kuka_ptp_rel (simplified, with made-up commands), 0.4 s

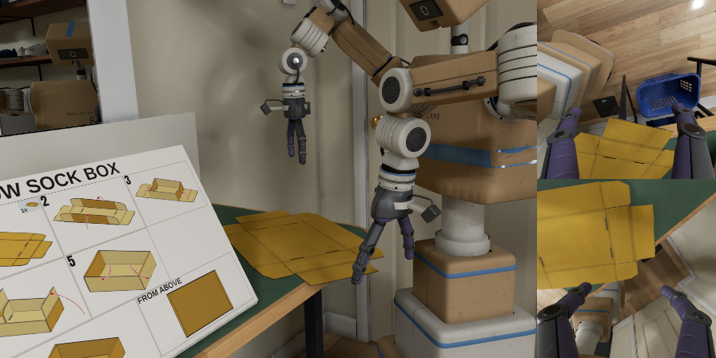R joints 141 13 -127 106 -54 40 -91, 373 -166 170, -1 0 -100, 0 -100 0, 100, tips 0 -59 146, 0 58 146. L joints 109 53 -107 130 -72 3 15, 327 278 38, 8 -14 -99, 87 49 0, 126, tips 0 74 146, 0 -75 147. Torso joints 469. Base. Camera 660 1043 379, -17 -96 -21, -98 18 -6

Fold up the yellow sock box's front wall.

R: PTP_REL {A1 -2.19, A2 -1.86, A3 0.55, A4 -0.58, A5 1.16, A6 -3.11, A7 0.85}
R: GRIP(99.7)
L: PTP_REL {A1 -1.26, A2 -2.45, A3 1.47, A4 2.70, A5 1.91, A6 -2.28, A7 2.81}
L: GRIP(105.4)
L: SET_thumb({thumb_x 0.0, thumb_y -14.2, thumb_z -0.2})
L: SET_index({index_x 0.0, index_y 15.3, index_z -0.3})
